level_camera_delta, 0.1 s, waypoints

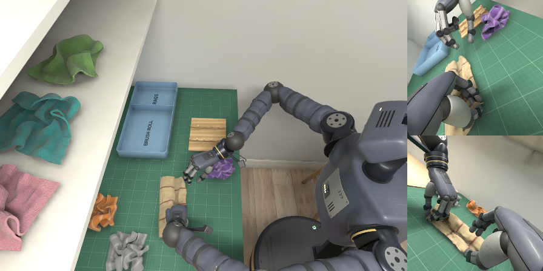R -36 985 571, -41 86 -31, -80 -50 -32, 32, tips 15 23 124, 24 70 126, 6 71 125, -10 40 66, -21 39 60. L -75 1044 425, 0 100 5, 5 5 -100, 4, tips 16 -39 122, 23 -58 124, 7 -57 124, -10 -40 59, -21 -39 54. Base. Camera 1840, 0 78 63, 100 0 0

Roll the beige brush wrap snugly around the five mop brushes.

R499501500500500500499t500500500i500500500m500500499r500500500l500500500 L500500500500499500503t500504501i500499500m500499500r499498501l500499501 B500500499
